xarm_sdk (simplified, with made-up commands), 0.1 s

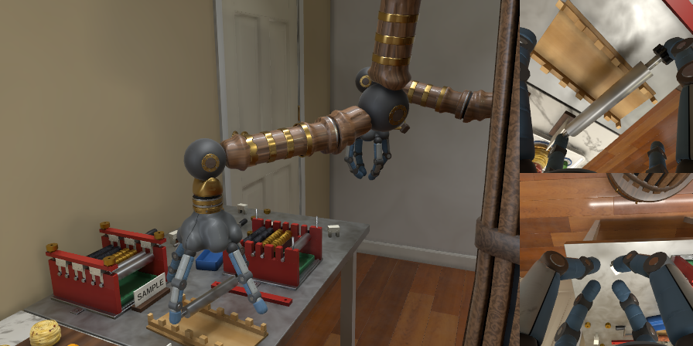R 464 -74 981, 0 -1 -100, 32 95 -1, 31, tips 0 -25 178, 26 0 179, 0 26 178, -26 0 179. L 295 571 859, 1 0 -100, 36 -93 0, 195, tips 0 107 180, 121 0 175, 0 -107 180, -125 0 174. Base. Camera -462 944 1309, 81 -54 -23, -56 -83 -3
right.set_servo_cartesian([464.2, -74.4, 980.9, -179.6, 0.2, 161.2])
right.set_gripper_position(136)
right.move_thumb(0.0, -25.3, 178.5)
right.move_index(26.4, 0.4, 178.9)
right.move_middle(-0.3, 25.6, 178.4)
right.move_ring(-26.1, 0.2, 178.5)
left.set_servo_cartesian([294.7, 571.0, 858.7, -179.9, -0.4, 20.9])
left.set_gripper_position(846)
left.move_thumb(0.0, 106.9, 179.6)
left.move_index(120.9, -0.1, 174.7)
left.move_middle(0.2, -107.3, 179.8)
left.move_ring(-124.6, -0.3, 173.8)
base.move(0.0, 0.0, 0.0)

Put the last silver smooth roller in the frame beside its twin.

right.set_servo_cartesian([464.1, -74.4, 981.0, -179.6, 0.2, 161.2])
right.move_thumb(0.0, -25.6, 178.4)
right.move_index(26.7, 0.0, 179.1)
right.move_middle(-0.3, 25.4, 178.4)
right.move_ring(-26.0, -0.3, 178.7)
left.set_servo_cartesian([307.7, 540.7, 894.4, -180.1, -1.4, 22.0])
left.set_gripper_position(781)
left.move_thumb(0.0, 80.0, 184.5)
left.move_index(116.6, -0.1, 176.7)
left.move_middle(0.2, -64.7, 185.8)
left.move_ring(-129.0, -0.2, 170.7)
